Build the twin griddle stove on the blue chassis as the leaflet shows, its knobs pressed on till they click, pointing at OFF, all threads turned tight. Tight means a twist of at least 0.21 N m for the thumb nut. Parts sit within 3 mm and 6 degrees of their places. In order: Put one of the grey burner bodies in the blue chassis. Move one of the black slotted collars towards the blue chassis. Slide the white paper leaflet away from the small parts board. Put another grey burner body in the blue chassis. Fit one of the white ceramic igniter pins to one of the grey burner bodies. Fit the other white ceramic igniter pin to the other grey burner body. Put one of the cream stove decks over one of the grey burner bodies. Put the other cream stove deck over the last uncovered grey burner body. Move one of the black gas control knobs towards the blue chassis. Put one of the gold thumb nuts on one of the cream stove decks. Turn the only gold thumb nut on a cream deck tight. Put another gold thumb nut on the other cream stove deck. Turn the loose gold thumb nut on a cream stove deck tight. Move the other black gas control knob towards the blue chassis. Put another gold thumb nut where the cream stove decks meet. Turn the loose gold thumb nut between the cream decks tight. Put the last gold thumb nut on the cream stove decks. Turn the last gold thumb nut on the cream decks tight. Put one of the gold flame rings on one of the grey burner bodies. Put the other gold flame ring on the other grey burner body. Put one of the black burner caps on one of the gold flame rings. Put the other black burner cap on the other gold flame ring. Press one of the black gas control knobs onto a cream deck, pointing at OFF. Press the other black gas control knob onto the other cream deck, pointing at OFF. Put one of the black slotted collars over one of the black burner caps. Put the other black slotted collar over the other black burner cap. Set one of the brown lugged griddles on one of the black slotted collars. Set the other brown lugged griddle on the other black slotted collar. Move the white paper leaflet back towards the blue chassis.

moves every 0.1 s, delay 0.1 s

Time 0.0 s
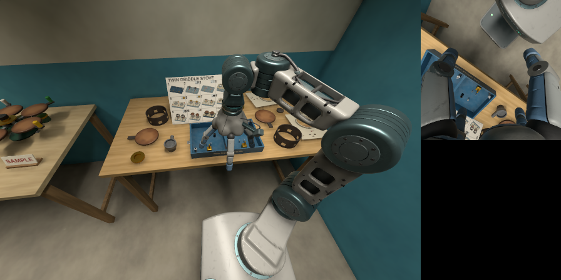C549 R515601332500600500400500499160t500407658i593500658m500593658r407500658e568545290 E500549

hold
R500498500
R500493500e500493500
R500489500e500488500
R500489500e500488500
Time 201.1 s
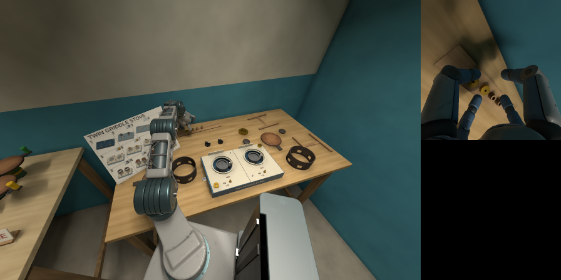C543 R455662471511587548583465544062t500460658i540500658m500541657r460500657e450593368 E423542

hold
hold
hold
R500507500
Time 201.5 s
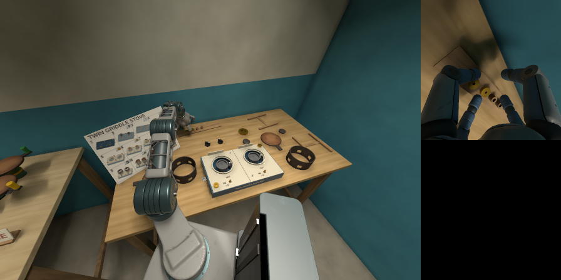C543 R455662471511587549582465544062t500460658i540500657m500541657r460500657e450593368 E423542

R501513500
R501513500
R500509500
R500504499
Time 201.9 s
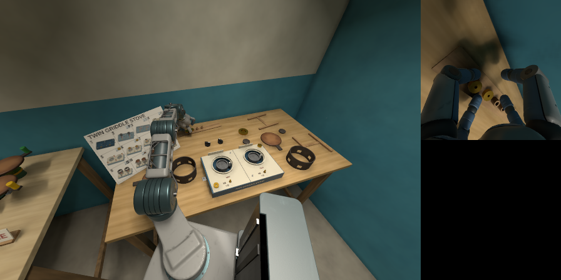C543 R455667471511587549582465544062t500460658i540500657m500541657r460500657e450595369 E423542

hold
hold
hold
R499502497t500507499i494500500m500495500r506500500
R499503494500499500500t500513499i488500500m500489500r512500500
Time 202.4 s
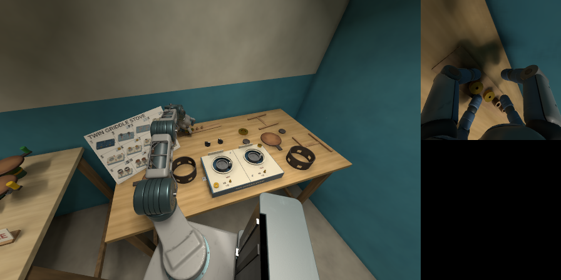C543 R455667471511587549582465544062t500460658i540500657m500541657r460500657e450595369 E423542

R499503495t500513500i488500500m500489500r512500500
Rt500507500i489500500m500488500r511500500
Rt500498500i495500500m500495500r499500500
Ri496500500m500495500
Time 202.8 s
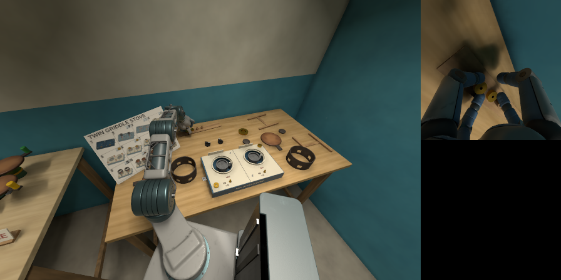C542 R455668469510587549582465545039t500471658i528500658m500529657r469500658e449594368 E423542

Rt500505499i497500499m500498499r505500498
Rt500509498i493500497m500494497r511500497
Rt500512496i490500495m500490495r515500495
R502494498i491500496r515500495
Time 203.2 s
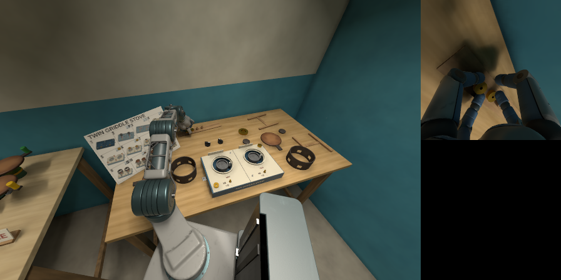C542 R455668469510587549582465545032t500472658i522500656m500523656r470500658e449594368 E423542

R507484494500499500500
R518476484500497500500t500508497i498500499
R533475472499495500500
R543478462499493500500
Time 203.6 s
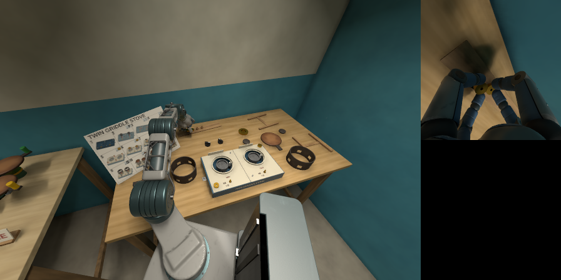C543 R460662465509587549581465547024t500473657i515500653m500516652r469500658e453585361 E423542

R549482457499491501500
R551485455498488501500e530473468
R552487455498486500500
R552488455499484500500
